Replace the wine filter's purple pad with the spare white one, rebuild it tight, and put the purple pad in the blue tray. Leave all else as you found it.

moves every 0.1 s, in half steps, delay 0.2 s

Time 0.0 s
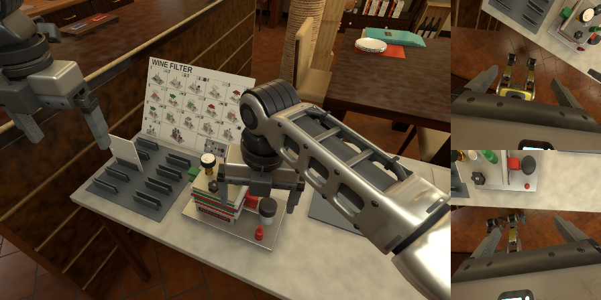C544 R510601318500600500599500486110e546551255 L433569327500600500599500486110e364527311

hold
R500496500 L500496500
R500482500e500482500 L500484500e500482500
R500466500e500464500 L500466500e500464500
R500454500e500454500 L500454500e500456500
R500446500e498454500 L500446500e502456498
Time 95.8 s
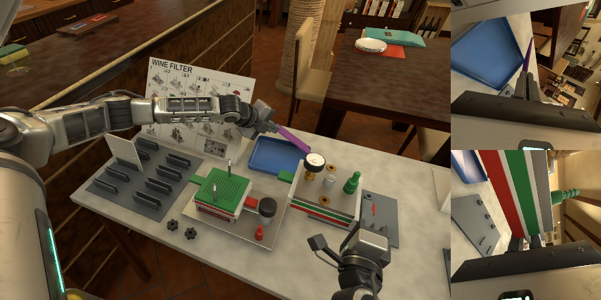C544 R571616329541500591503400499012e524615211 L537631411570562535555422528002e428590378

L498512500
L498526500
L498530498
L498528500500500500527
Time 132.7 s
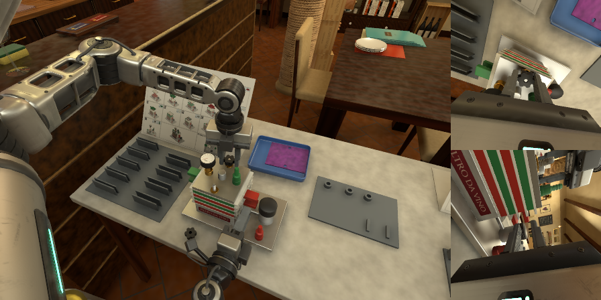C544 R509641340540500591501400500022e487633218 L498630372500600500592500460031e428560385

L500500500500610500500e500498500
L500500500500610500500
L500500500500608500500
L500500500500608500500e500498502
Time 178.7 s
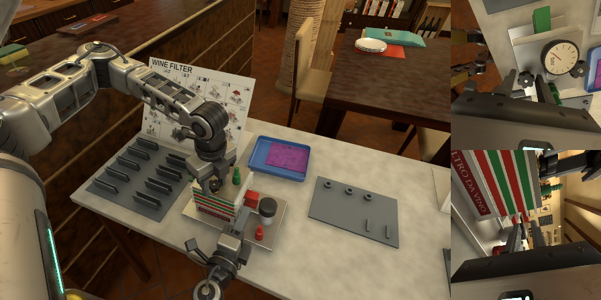C544 R509641340540500591501400500022e487633218 L488630350500600501576499566040e426563385

hold
hold
L500500498500508500500
L500500498500546500500
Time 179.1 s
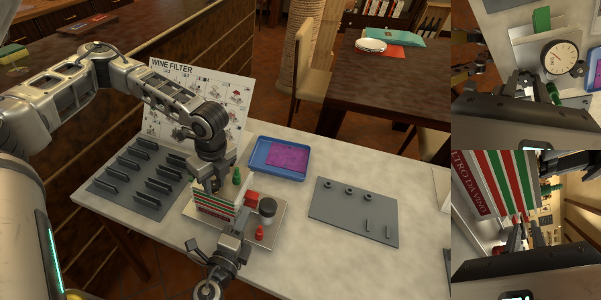C544 R509641340540500591501400500022e487633218 L488630350500600501575499566029e426563385

L500500498500588500500e502492500
L500500498500606502500
L500500498500610502500
L498500498500610502500
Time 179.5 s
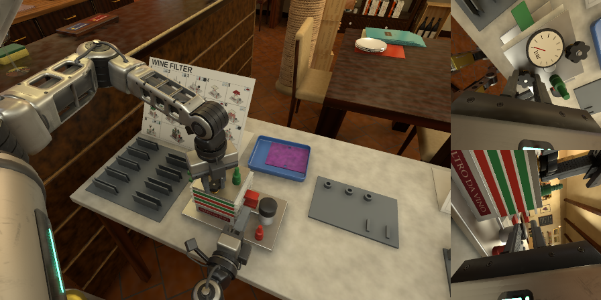C544 R509641340540500591501400500022e487634218 L488630350501600501598499518029e426562385

L498500498500610502500e502492500
L498500498500610502500
L498500498500610502500
L498500498500610502500
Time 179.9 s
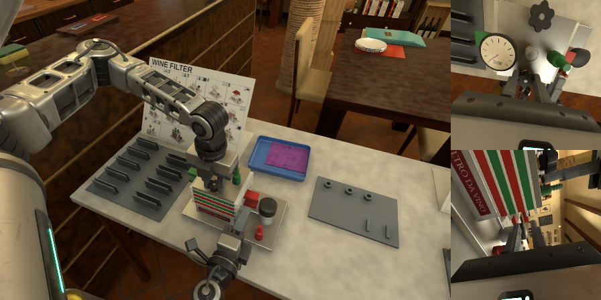C544 R509641340540500591501400500022e487633218 L488630350501600500580499440029e426561385

L498500500502610502500e504492500
L498500500502610502500
L498500500502610502500
L498500500502608502500e504494500
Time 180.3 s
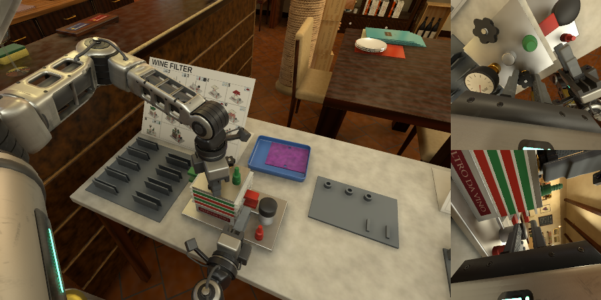C544 R509641340540500591501400500022e487633218 L488630350501600500510499400029e427561385

L498500500502608500500
L498500500502610500500
L498500500502610500500e502492498
L498500502502610500500
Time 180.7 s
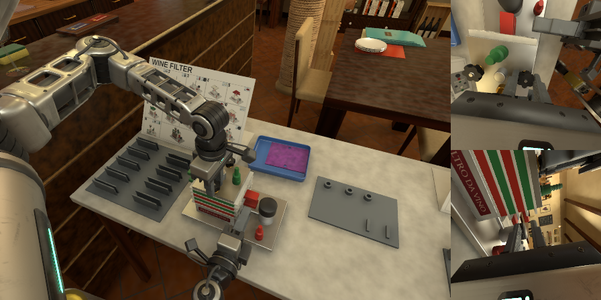C544 R509641340540500591501400500022e487633218 L488630350500600499434500425029e427560385

L498500502502610500500
L498500502502608500500
L498500502502608498500e502496498
L498500502502610498500
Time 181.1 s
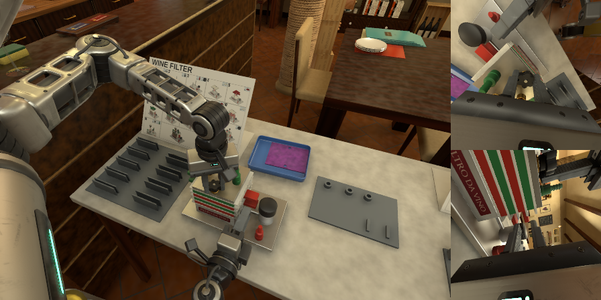C544 R509641340540500591501400500022e487633218 L488630350500600499400500497029e427559385

L500500502502610498500
L500500502502610500500e502494500
L500500502500610500500
L500500502500608500500
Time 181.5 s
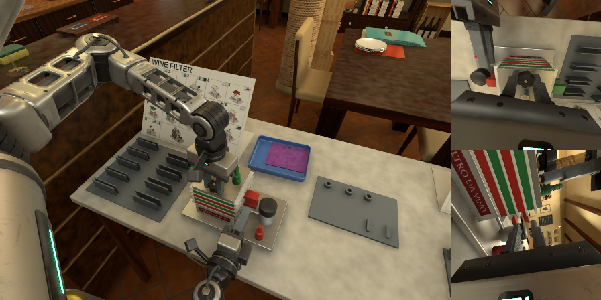C544 R509641340540500591501400500022e487633218 L488630350500600500430500572029e427558385

L500500502500608500500e498496500
L500500500500610500500
L500500500500602500500
L500500500500564500500e500494500
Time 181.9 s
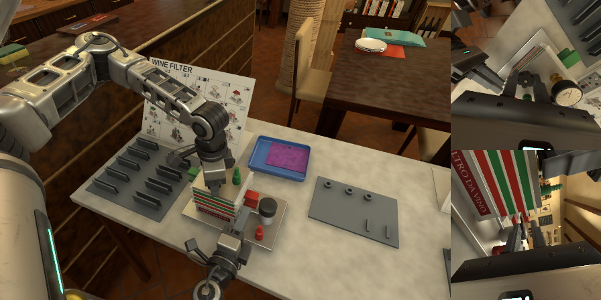C544 R509641340540500592501400500022e487634218 L488631350500600500505500600029e427558385

L500500500500524500500
hold
hold
L500500500500500500511
